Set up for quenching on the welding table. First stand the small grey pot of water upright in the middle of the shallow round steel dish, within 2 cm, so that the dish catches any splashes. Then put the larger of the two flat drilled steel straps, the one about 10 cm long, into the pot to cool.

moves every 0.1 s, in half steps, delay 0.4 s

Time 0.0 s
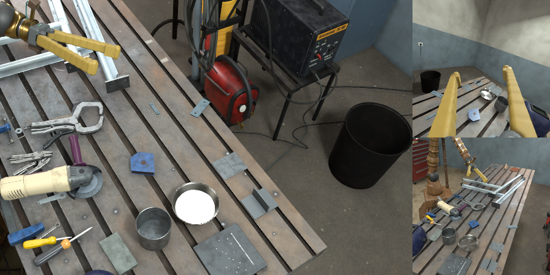C552 R445717480595511470477458412140

hold
R500504490499502502500
R505514474499504504500
R509528452502506511500
R512542431501506521500
R514550415503508530500
R515554408506508532500
R515556408509504534500
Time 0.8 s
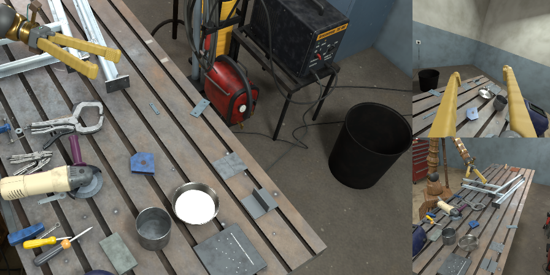C552 R446720475593515467476457413140

R513556407512502534500
R515554408513502530500
R516556409515500527500
R518556408516498525500
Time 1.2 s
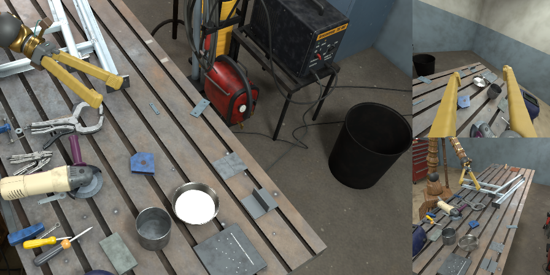C552 R450732455586537465483455412140

R516558409519498522500
R520558412521496519500
R520562412521494516500
R521558416519494512500
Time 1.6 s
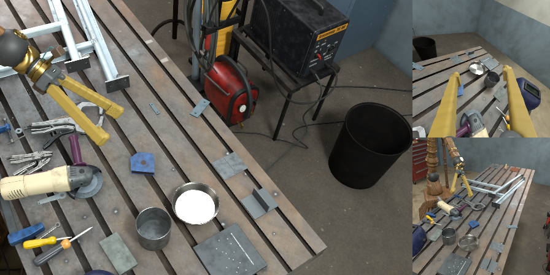C552 R453745435577557471493463407140

R521556426520494507500
R522554431519492505500
R527560428520490500500
R535564428520490497500
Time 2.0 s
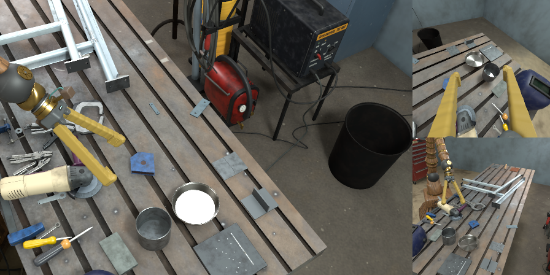C552 R457758416571569485501478402140

R540566438518492496500
R542564452514496498500
R536552472507498498500
R527532491
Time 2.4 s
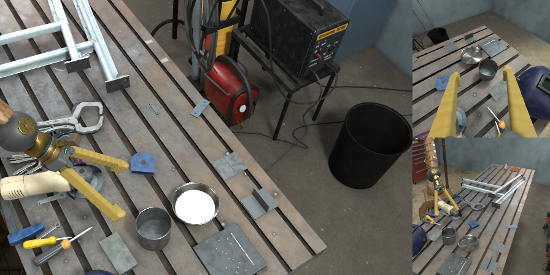C552 R463771401570571501508494401140

R512514497
hold
hold
R500498500
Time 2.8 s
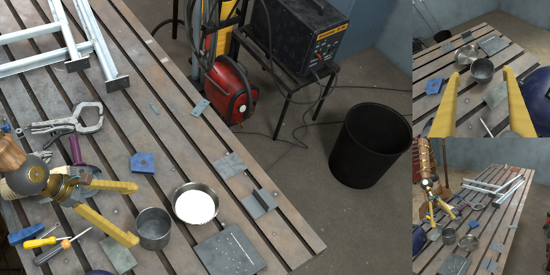C552 R471782394571570508511500401140

hold
R503502500500500500490
R510514500
R520530503
R532546504
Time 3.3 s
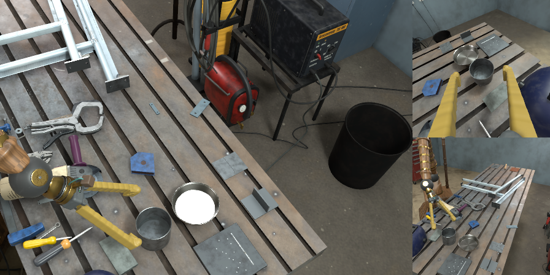C552 R471783394571570508511500401140

R539554502
R540556503500500500500
R535550504
R526534502
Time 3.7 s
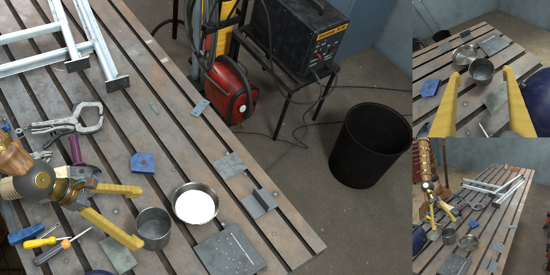C552 R475787394571570508511500401135

R517520501500500500460
R507510500500500500460
R503504500500500500460
R500500500
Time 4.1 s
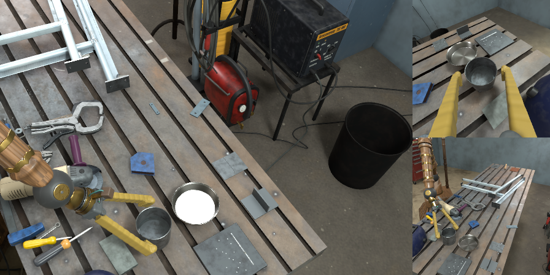C552 R483799395571570508511500401130

hold
R500498500500500500460
R500498500500500500460
R500500500500500500490
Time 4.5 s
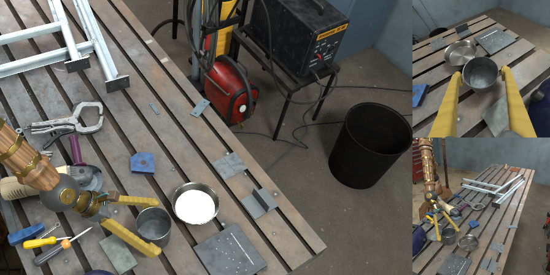C552 R484801395571570508511500401128

R500500500500502500490
R500500500500502500490
hold
hold
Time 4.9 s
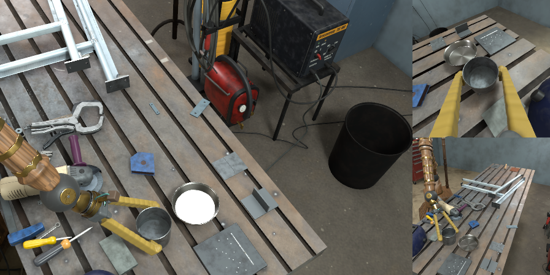C552 R484801395571570508511500401111

hold
hold
R500484500
R500466500
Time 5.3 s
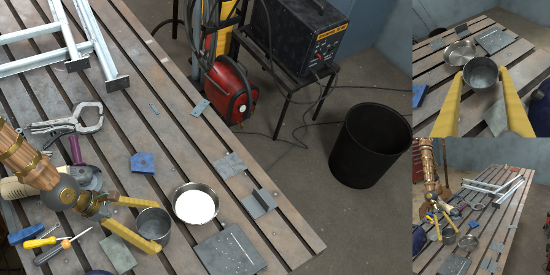C552 R484801395571570507510500401111

R502444501
R506432505500498500500
R519436515498496499500
R532452527500496500500
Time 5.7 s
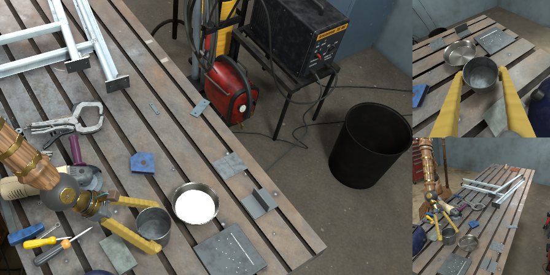C552 R484799395571570507510500401111

R551470542501494498500
R564484554501492498500
R574494559500492497500
R575496560500492497500
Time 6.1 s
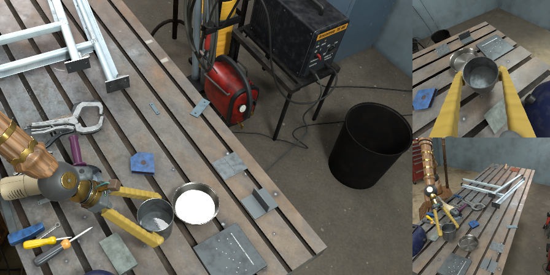C552 R487787397570571508512500401111

R568500557501494498500
R560502550501494498500
R546504535
R530510523
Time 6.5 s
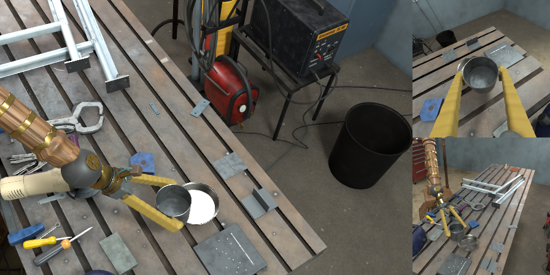C552 R502785409570571512517500401111

R513504513
hold
R498496499
hold
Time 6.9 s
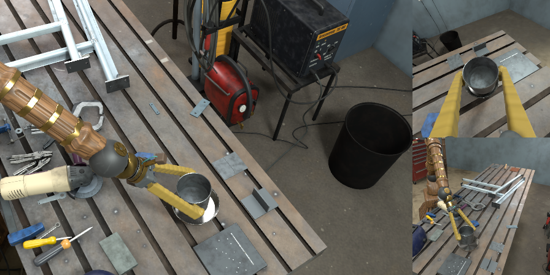C552 R513786418569570514520500402111

hold
hold
hold
R498496499
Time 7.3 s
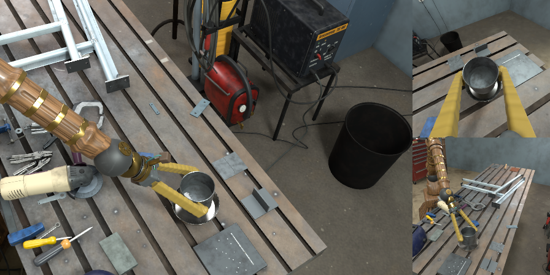C552 R515787419570570515520500402111

hold
hold
hold
R500508500
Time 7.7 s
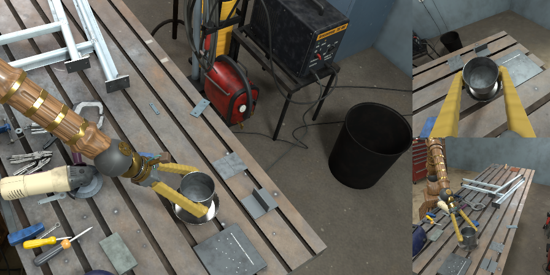C552 R514787419570570515520500402111

R500520500
R500532500
R498534499
R498526499
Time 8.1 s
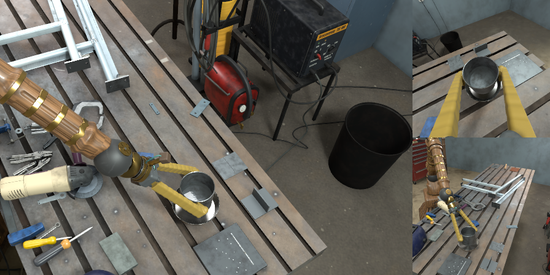C552 R514787419570570514520500402111

R500518500500500500519
R500514500
R499512502
R498504499
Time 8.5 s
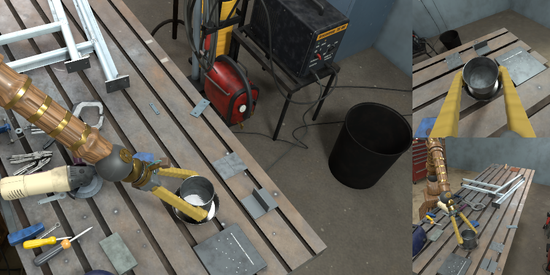C552 R515794419570570515520500402111

hold
hold
hold
hold
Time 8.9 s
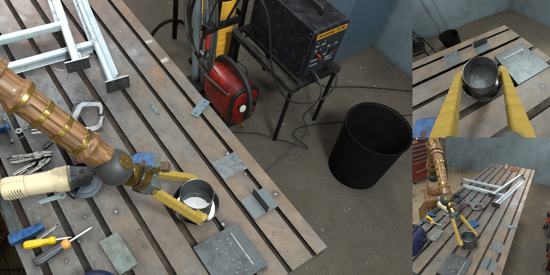C552 R515798419570570515520500402111

hold
R499480502
R500458503
R500430507500496497500
